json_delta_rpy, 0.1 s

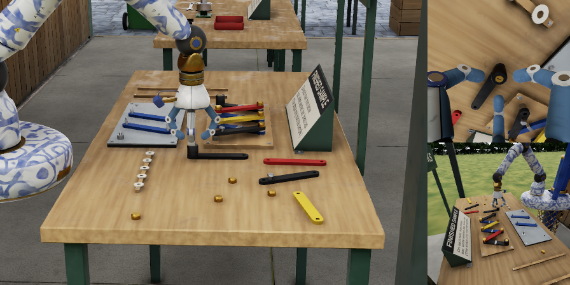R 478 233 904, 1 0 -100, -29 96 0, 47, tips 0 -31 133, 27 16 133, -27 16 133. Base. Camera 1043 -1329 1491, -29 90 -34, 95 31 0

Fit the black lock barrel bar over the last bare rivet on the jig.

{"arm": {"position": {"x": -0.1, "y": 0.2, "z": -7.1}, "grip": 0.31, "index": {"index_x": -1.1, "index_y": -0.1, "index_z": 0.0}}}
